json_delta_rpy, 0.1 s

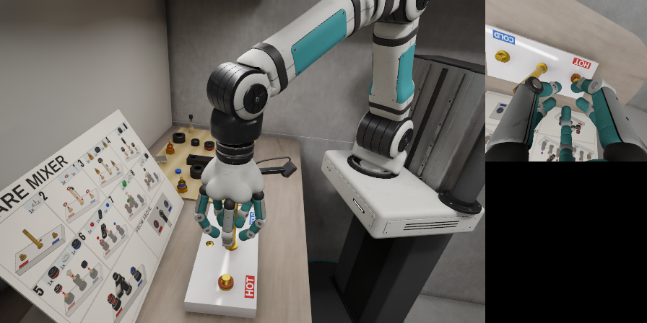R 515 265 143, 0 1 -100, 75 66 1, 36, tips 0 -26 147, 25 -8 146, 15 21 146, -15 21 147, -24 -8 146. Base. Camera 577 654 501, -17 -86 -48, -99 15 7

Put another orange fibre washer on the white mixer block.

{"arm": {"position": {"x": -4.2, "y": -21.9, "z": 11.2}, "rotation": {"roll": 0.0, "pitch": 0.1, "yaw": -1.5}}}
